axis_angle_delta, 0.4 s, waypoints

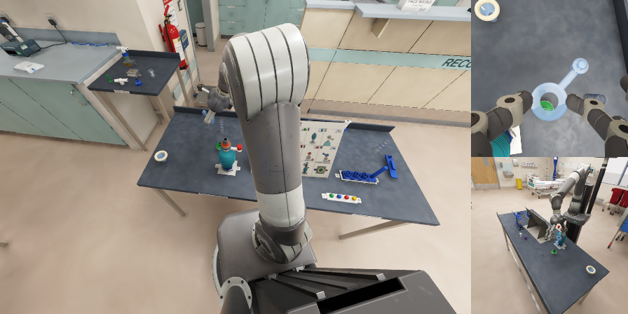R 638 136 239, 25 38 -89, 87 -50 3, 39, tips 0 -33 175, 30 95 176, 0 30 177, -30 95 176. Base. Camera 10 141 782, 55 -12 -82, -21 -98 0

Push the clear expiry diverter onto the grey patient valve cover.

position: -5.2 -2.0 2.7; rotation: 0.01 0.03 1.00 34.3; gripper: 2.4; thumb: 0.0 3.4 -1.4; middle: 0.0 -5.1 -2.6; ring: 0.0 0.0 0.0
base: 0.0 0.0 0.0
